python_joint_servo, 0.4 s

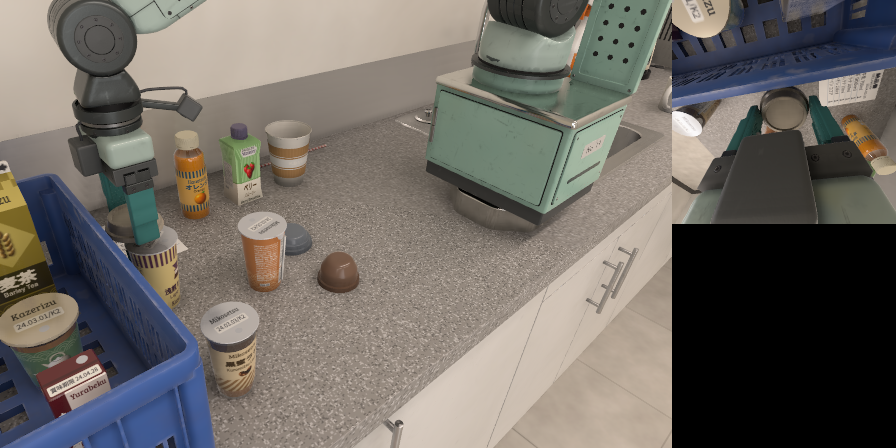R joints 13 67 5 51 -5 62 -9, 644 -156 144, 0 0 -100, 0 -100 0, 69. Camera 809 387 492, -57 -60 -56, -75 66 5
arm.servo_j([0.227, 1.177, 0.082, 0.882, -0.086, 1.085, -0.154])
arm.gripper.move(0.069)

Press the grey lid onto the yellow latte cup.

arm.servo_j([0.226, 1.156, 0.081, 0.948, -0.086, 1.041, -0.149])
arm.gripper.move(0.061)
